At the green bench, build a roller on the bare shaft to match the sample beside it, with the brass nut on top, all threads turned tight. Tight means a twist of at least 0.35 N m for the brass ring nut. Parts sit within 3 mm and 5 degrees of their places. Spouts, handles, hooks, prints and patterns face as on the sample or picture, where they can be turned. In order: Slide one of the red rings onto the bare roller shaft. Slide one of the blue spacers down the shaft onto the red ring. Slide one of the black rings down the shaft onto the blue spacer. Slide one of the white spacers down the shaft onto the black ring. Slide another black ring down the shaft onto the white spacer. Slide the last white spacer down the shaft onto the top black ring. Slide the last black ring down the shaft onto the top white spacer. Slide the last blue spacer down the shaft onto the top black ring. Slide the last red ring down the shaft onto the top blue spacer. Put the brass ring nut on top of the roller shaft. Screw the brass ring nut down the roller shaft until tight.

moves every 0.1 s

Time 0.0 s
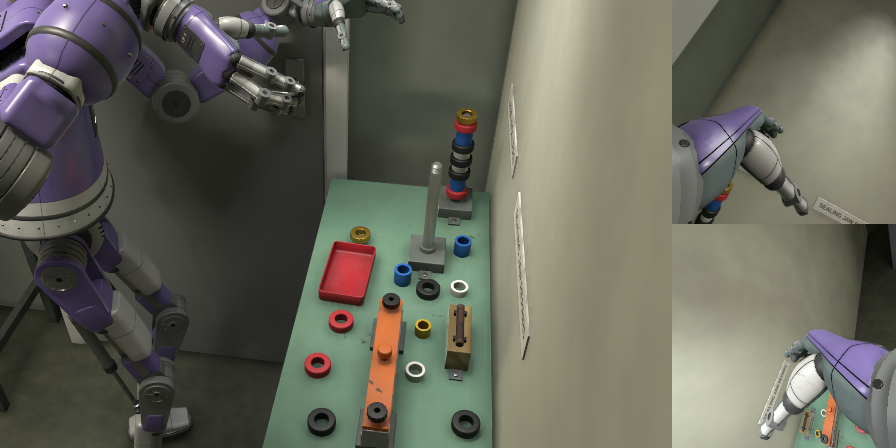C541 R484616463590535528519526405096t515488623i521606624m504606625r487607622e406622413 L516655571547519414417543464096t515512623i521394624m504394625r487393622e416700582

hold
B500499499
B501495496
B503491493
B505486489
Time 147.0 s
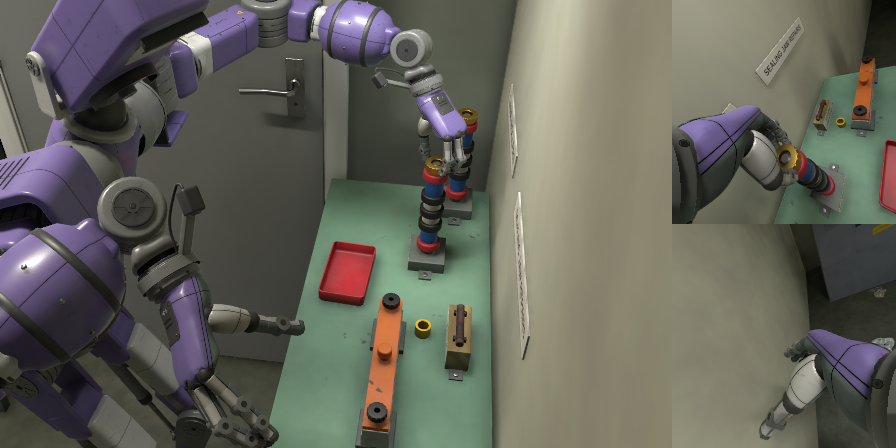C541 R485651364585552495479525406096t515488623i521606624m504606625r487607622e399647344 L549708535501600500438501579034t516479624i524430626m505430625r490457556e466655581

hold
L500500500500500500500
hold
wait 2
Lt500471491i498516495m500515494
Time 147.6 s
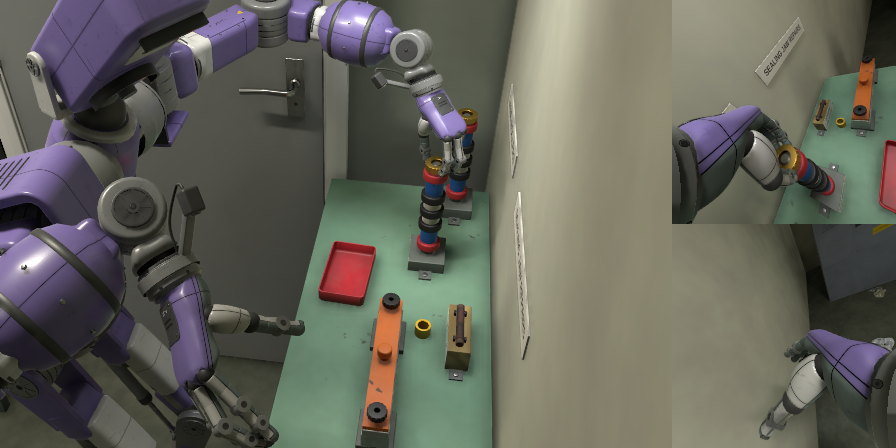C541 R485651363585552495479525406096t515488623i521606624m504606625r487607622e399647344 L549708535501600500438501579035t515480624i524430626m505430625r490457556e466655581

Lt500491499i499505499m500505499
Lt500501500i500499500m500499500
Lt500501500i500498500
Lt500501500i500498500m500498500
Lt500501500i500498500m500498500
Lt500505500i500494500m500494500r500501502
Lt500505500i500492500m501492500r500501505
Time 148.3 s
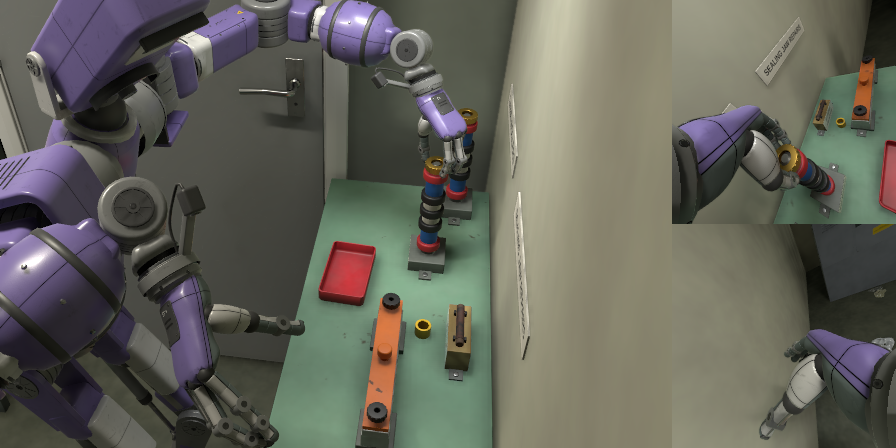C541 R486651364585552495479525406096t515488623i521606624m504606625r487607622e399647344 L549708535501600500438501579042t515483624i524426626m505426626r490458556e466655581

Lt500503500i500494500m501495500r500502508
Lr500502506
L500500500500496501500t500499500i499500500r500501505
L501500501500480501500r500500503
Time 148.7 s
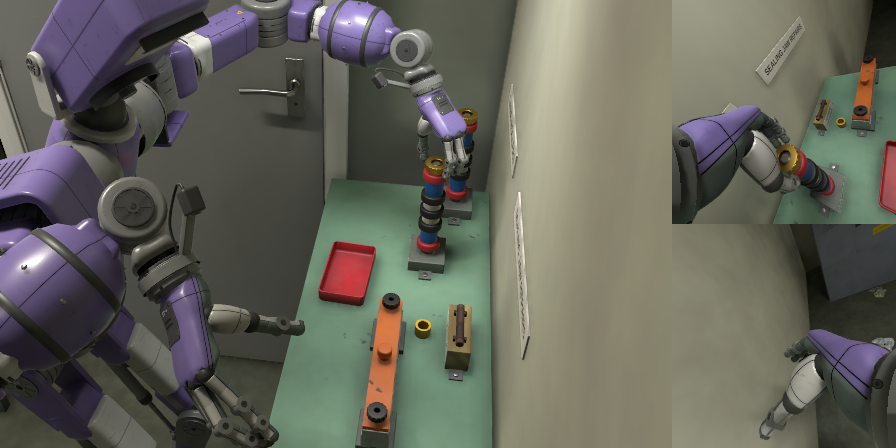C541 R486651364585552495479525406096t515488623i521606624m504606625r487607622e399647344 L549708535501600500437500577051t515487624i524420626m506421626r490460564e466655581

L501499502500465501500
L500499501500460501500
L500499500500460500500
L500500500500460500500
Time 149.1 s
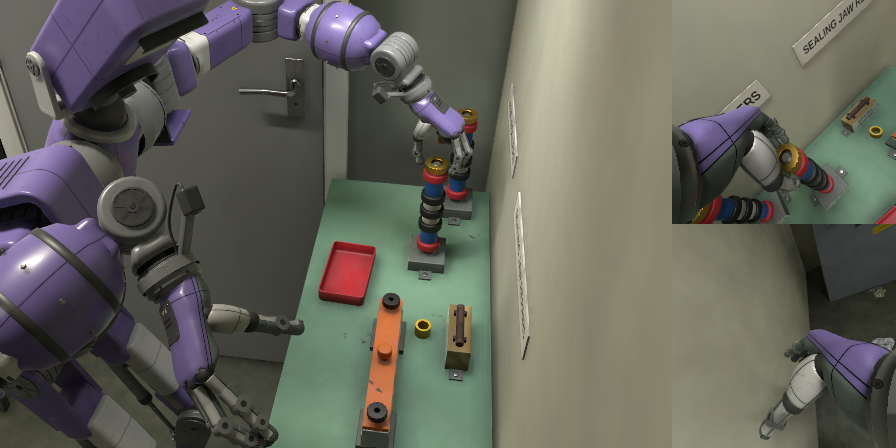C541 R485651364585552495479525406096t515488623i521606624m504606625r487607622e399647344 L549708536500600500405500532050t515486624i523421626m506421626r490460566e463653583

L500500500500456500500
L501500500500451500500
L501500499501448500500
L501500500501447500500e533494472
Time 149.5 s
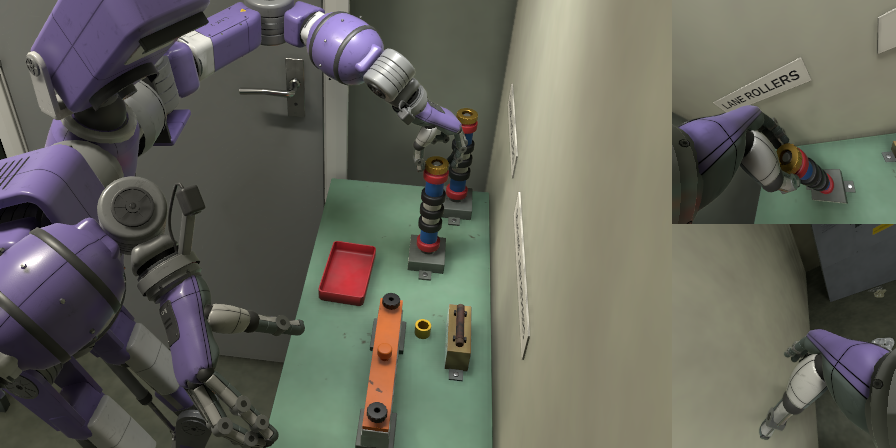C541 R485651364585552495479525406096t515488623i521606624m504606625r487607622e399646344 L549708536500600499404500471050t515486624i523421626m506421626r490460566e470653578

L501500500501446500500
L500499500501445501500t500499500i500501500m500502500
L500500499500445501500t500495500i500505500m500506500e532501460
L500501499500446501500
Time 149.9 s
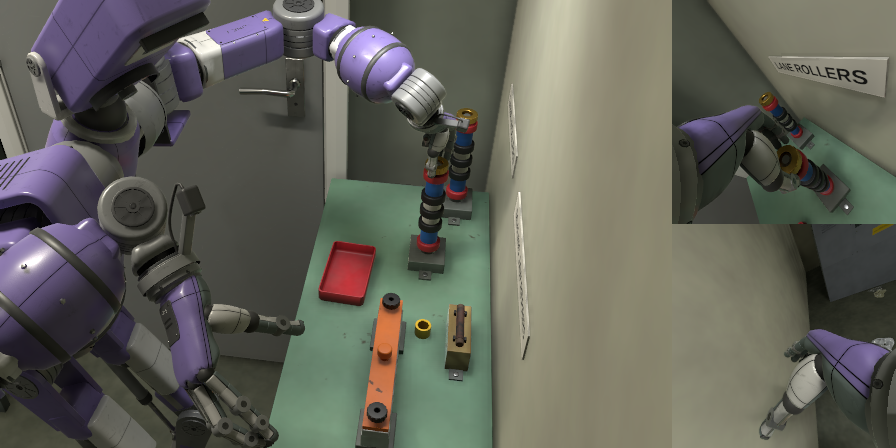C541 R485651364585552494479525406096t515488623i521606624m504606625r487607622e399646344 L549708536501600499466500406048t515485624i523422626m506423626r490460566e484652563

L499501499501463501500t500495500i500506500m500506500e518499471
L499501499501485501500t500501500i500506500m500506500
Li500506500m500506500
L499500500500500500500i500507500m500501499
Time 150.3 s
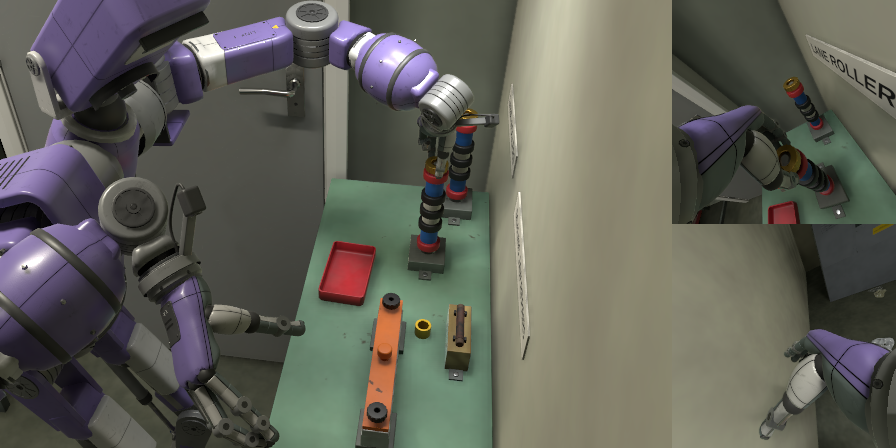C541 R486652363585553495479525406096t515488623i521606624m504606625r487607622e399647344 L549708536500600500499500400040t515483625i523428626m506428626r490460566e489651555

Lt501488498i500506498m500506497
L500500499t502471493i499513496m500513494r500500497
L500500499500509500500t504458486i498520493m499520492
L500500500500521500500t503463488i498519494m499518493r500500497
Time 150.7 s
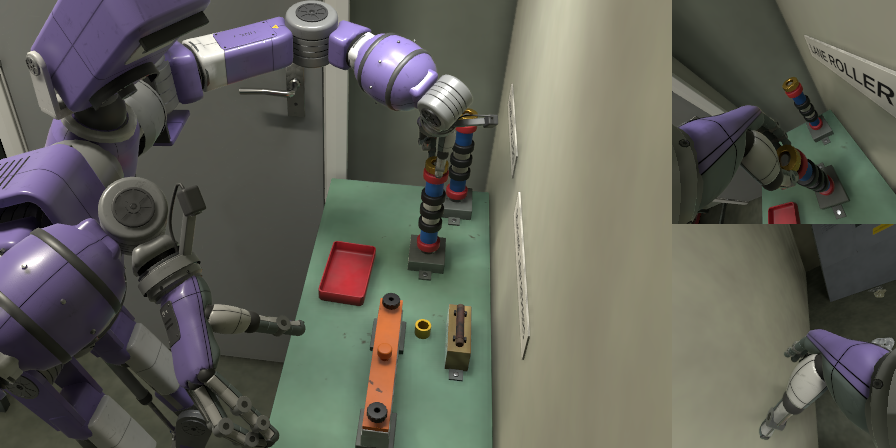C541 R486652363585553495479525406096t515488623i521606624m504606625r487607622e399647344 L549708536500600500494500400035t516480624i524430625m506429625r490459563e489651556

L500500500500528500500t501471491i498516495m500516494r500500497
L500500500500529500500t498467489i497518495m501516494
L501500500499530500500t496463486i497520493m501517493r500500497e484497522
L502500499499531500500t492461485i498522493m500517493r500500497
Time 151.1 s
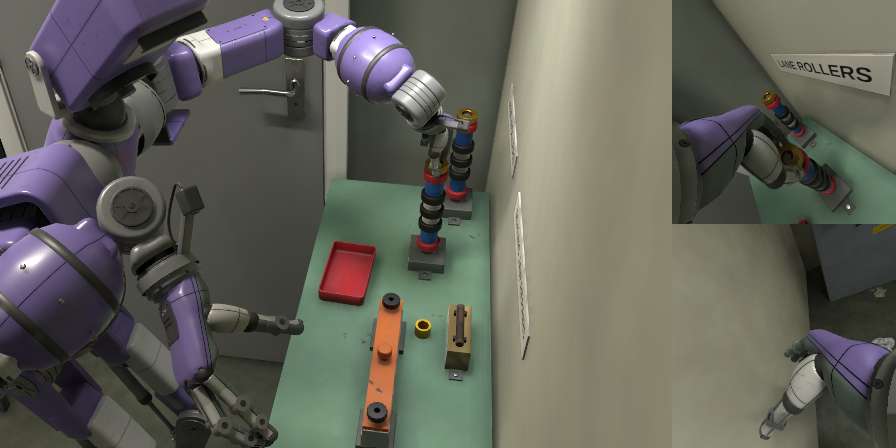C541 R485651364585552495479525406096t515488623i521606624m504606625r487607622e399647344 L548708536500600500459500409033t525479624i523430625m505433625r490459561e482651565

L503499498500525500500t488461485m500515493
L501500499500491500500t483461485m501513494r500499497
Lt481462485i499523492
Lt481461484
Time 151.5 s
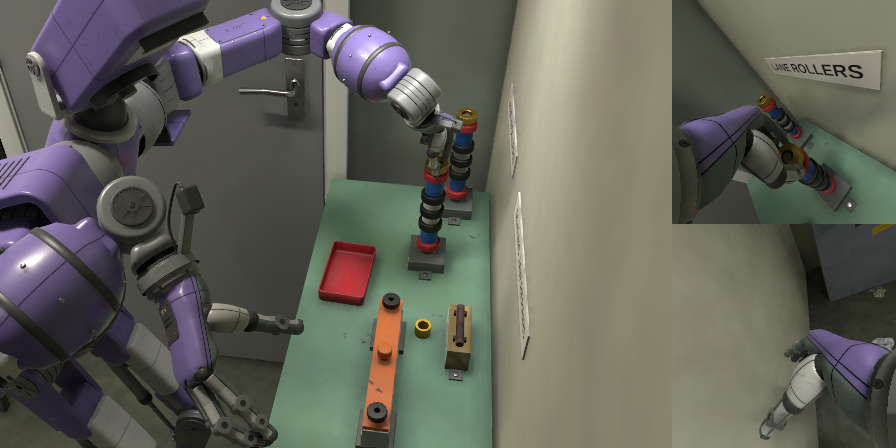C541 R485651364585552494479525406096t515488623i521606624m504606625r487607622e399647344 L548708536500600500451500413032t527479624i523430625m504434624r490459557e482651566

Lt483461484i498522493m501515494r500499499
R500500501
Lt491474493i499514497m501509497
L502501499t498496500i500502500m500502500
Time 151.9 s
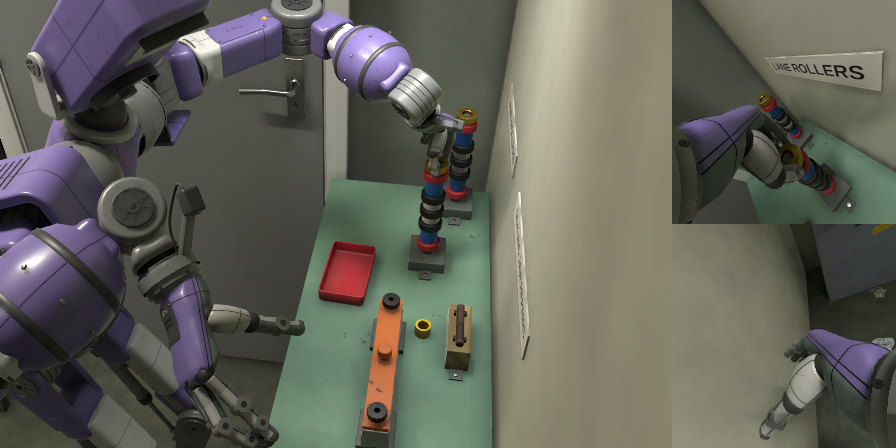C541 R486652363585552495479525406096t515488623i521606624m504606625r487607622e399647344 L548708536500600500452500412033t526479624i523430625m504433624r490458556e482651566

L503501498t500501500i500499500m500499500r500501501
Lt500501500i500499500m500498500
Lt499501500i500498500
Lt499502500i500498500m501498500
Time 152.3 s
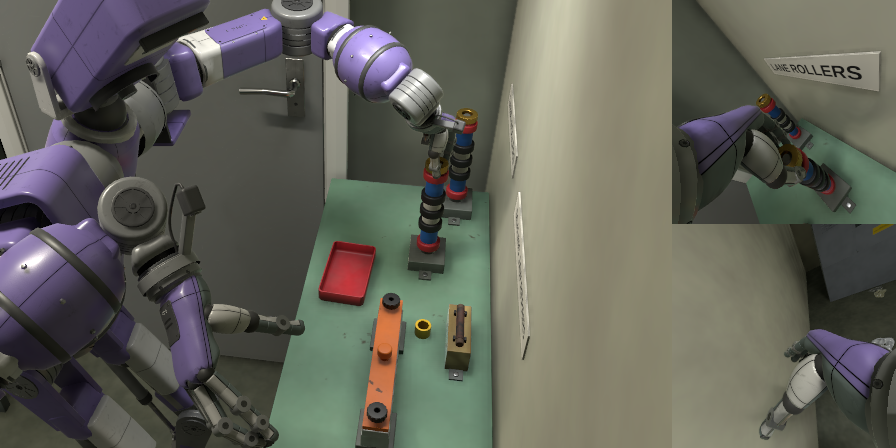C541 R486652364585552495479525406096t515488623i521606624m504606625r487607622e399647344 L549708536499600500451500413037t527481624i523428626m504430625r490459557e482651566

L501500499t496507500i500493500m501492500r500501502
Lt493507500i500493500m502489500r500501505
Lt492504500i500495500m502490500r500501506
Lt493500500m502496500r500501506
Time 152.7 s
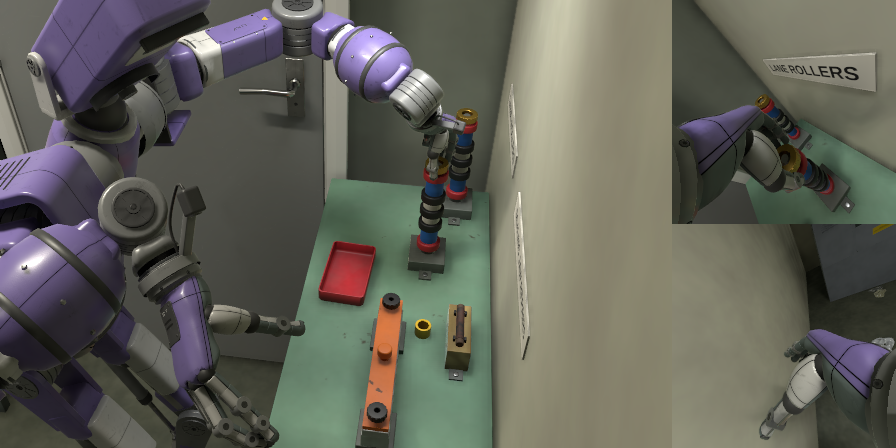C541 R486652363585552495479525406096t515488623i521606624m504606625r487607622e399647344 L549708536500600500451500413052t520487624i523421626m505420625r490460561e482651566

L500495500t495503500i500496500m501496500r500500504
L500487500t497508500i500490500m500492500r500500503
L497480499499501499500t498514500i500486500m500487500
L491475496498502497500t499511500e492488508
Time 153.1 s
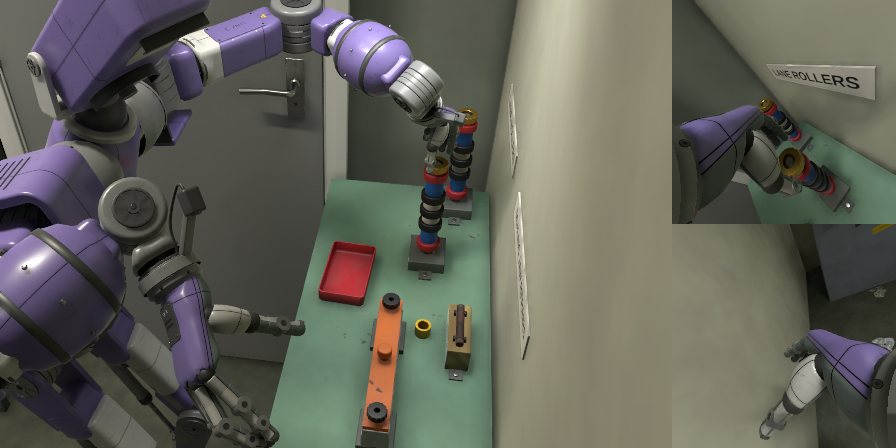C541 R486652363585552495479525406096t515488623i521606624m504606625r487607622e399647344 L549703535500600499450500413067t515494624i523412626m506412625r490460566e482650566

L485474493496504494500
L481479491493507492500
L478485490492508490500
L475487488492508489500
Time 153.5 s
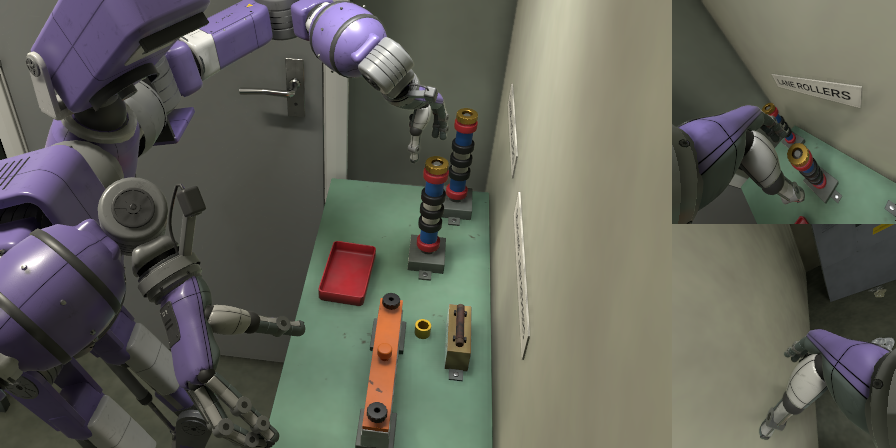C541 R486652364585552495479525406096t515488623i521606624m504606625r487607622e399647344 L541693531512599490442499418080t515501624i523406626m506406625r490460566e474647574

L475489487491508490500
L477490488492507491500
L481492490493506492500
L486495493495505495500
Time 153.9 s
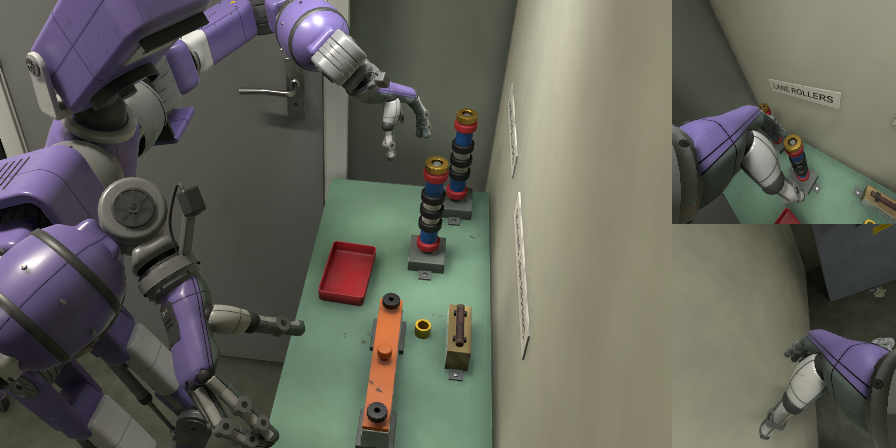C541 R486652364585552495479525406096t515488623i521606624m504606625r487607622e399647344 L532689526524595478434499425080t515501624i523406626m506406625r490460566e464649582

L492497496497503497500
hold
hold
hold
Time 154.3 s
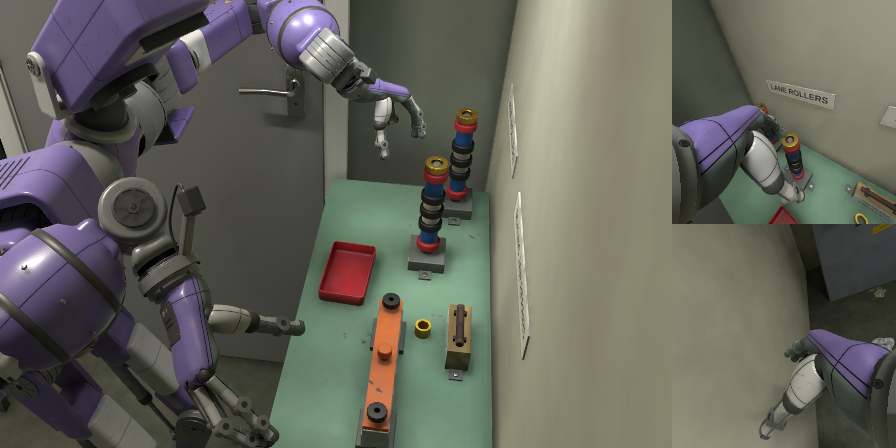C541 R486652364585552495479525406096t515488623i521606624m504606625r487607622e399647344 L530688524527593474432499427080t515501624i523406626m506406625r490460566e462649584

hold
hold
hold
hold
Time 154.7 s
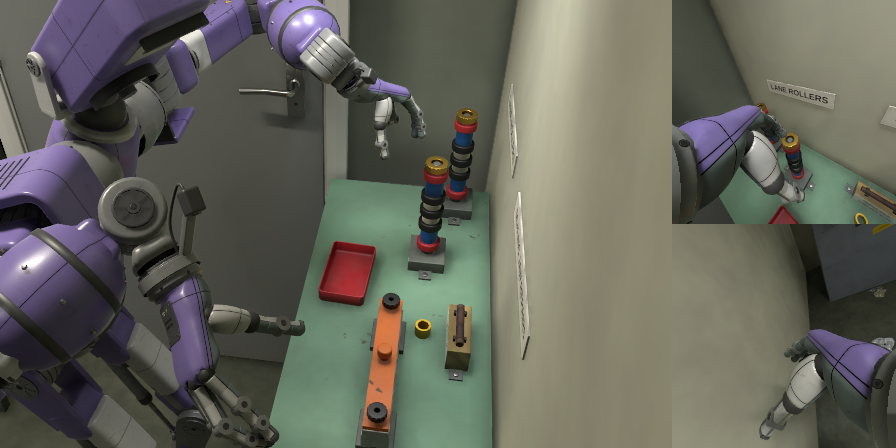C541 R486652364585552495479525406096t515488623i521606624m504606625r487607622e399647344 L530688524527593474432499427080t515501624i523406626m506406625r490460566e462649584

hold
hold
hold
hold
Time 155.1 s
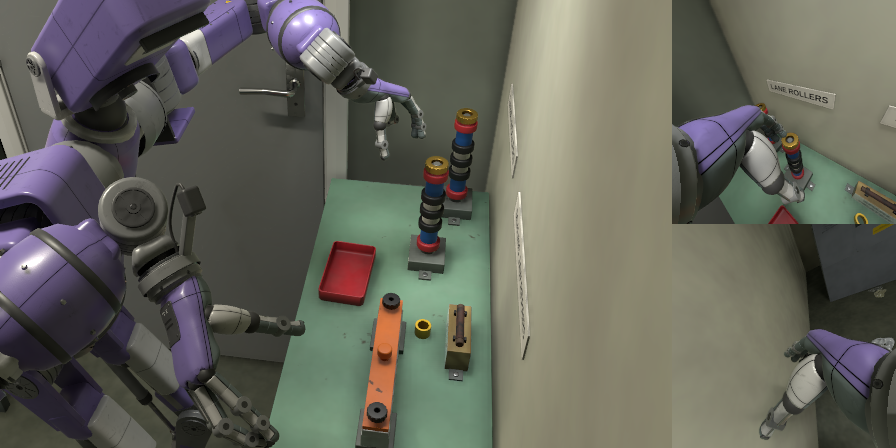C541 R486652363585552495479525406096t515488623i521606624m504606625r487607622e399647344 L530688524527593474432499427080t515501624i523406626m506406625r490460566e462649584

done
